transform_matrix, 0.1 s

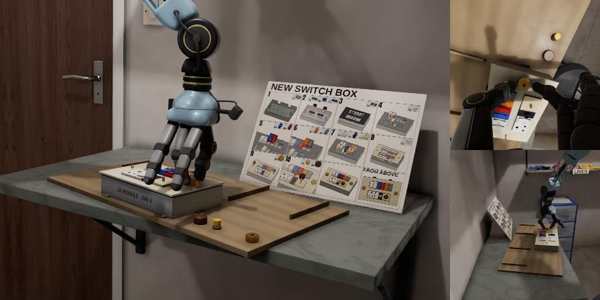R 589 -389 94, -3 0 -100, -100 -2 3, 31, tips 0 -30 176, 30 110 168, 0 25 178, -30 115 165. Camera -355 -970 374, 86 46 -20, 48 -88 4
matrix: 0.017 -1.000 -0.026 0.589 -1.000 -0.017 0.004 -0.389 -0.004 0.026 -1.000 0.094; gripper: 0.031; thumb: 0.000 -0.030 0.176; index: 0.030 0.110 0.168; middle: 0.000 0.025 0.178; ring: -0.030 0.115 0.165

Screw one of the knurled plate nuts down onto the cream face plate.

matrix: 0.442 -0.897 -0.019 0.589 -0.897 -0.442 -0.001 -0.390 -0.008 0.018 -1.000 0.096; gripper: 0.030; thumb: 0.000 -0.029 0.176; index: 0.030 0.123 0.159; ring: -0.030 0.124 0.158
